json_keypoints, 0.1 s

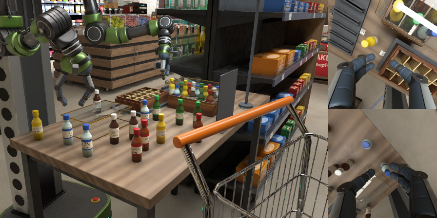R 422 -323 1004, -12 -10 -99, -76 -63 15, 32, tips 0 -25 146, 12 24 147, -12 24 147. L 477 303 974, -2 15 -99, 22 -96 -15, 32, tips 0 25 146, 12 -24 147, -12 -25 147. Base. Camera 1004 -1033 1283, -35 88 -32, 93 37 3
{"right": {"points": [436.1, -310.3, 1122.7, 442.0, -306.3, 1000.1, 402.5, -339.0, 1008.1], "thumb": [0.0, -25.1, 145.8], "index": [11.5, 23.9, 146.6], "middle": [-11.5, 23.9, 146.6]}, "left": {"points": [479.5, 284.9, 1092.5, 482.9, 277.8, 969.9, 471.2, 328.2, 977.8], "thumb": [0.0, 25.0, 145.6], "index": [11.5, -24.2, 146.9], "middle": [-11.5, -24.8, 147.0]}, "base": [0.0, 0.0, 0.000]}

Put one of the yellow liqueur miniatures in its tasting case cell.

{"right": {"points": [436.4, -309.9, 1122.6, 442.4, -305.8, 1000.0, 402.5, -338.9, 1008.1], "thumb": [0.0, -25.3, 145.8], "index": [11.5, 24.5, 146.5], "middle": [-11.5, 24.5, 146.5]}, "left": {"points": [499.1, 330.7, 1089.4, 501.3, 325.8, 966.7, 485.4, 374.6, 975.6], "thumb": [0.0, 24.7, 145.5], "index": [11.5, -24.0, 146.9], "middle": [-11.5, -25.0, 147.1]}, "base": [0.0, 0.1, 0.000]}
